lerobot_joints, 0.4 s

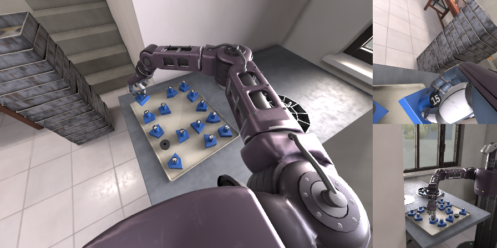R joints 90 21 -98 74 97 -46 -8, 589 31 103, 0 0 -100, 52 85 0, 19, tips 12 24 105, 20 55 105, 5 55 105, -8 34 51, -18 33 46. Torso joints 625. Base. Head -20 57. Camera 117 -24 512, 51 -18 -84, -34 -94 0
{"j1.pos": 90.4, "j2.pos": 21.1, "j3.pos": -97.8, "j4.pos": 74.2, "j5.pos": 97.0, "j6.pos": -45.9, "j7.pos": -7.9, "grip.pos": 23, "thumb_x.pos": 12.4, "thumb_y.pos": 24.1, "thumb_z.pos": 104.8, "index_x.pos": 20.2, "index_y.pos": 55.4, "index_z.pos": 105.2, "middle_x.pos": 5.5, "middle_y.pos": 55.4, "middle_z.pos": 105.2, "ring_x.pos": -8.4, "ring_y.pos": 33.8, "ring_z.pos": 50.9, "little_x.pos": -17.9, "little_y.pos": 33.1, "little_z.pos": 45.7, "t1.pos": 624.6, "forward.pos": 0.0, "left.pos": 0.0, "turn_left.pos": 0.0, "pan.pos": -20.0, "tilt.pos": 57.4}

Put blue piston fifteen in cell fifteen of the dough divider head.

{"j1.pos": 95.9, "j2.pos": 41.8, "j3.pos": -99.6, "j4.pos": 99.4, "j5.pos": 90.5, "j6.pos": -47.4, "j7.pos": 5.1, "grip.pos": 4, "thumb_x.pos": 12.6, "thumb_y.pos": 30.4, "thumb_z.pos": 103.5, "index_x.pos": 19.7, "index_y.pos": 52.6, "index_z.pos": 104.5, "middle_x.pos": 5.4, "middle_y.pos": 52.1, "middle_z.pos": 104.1, "ring_x.pos": -8.5, "ring_y.pos": 34.0, "ring_z.pos": 50.6, "little_x.pos": -17.8, "little_y.pos": 33.6, "little_z.pos": 45.0, "t1.pos": 623.1, "forward.pos": 0.0, "left.pos": -0.1, "turn_left.pos": 0.0, "pan.pos": -20.0, "tilt.pos": 57.4}
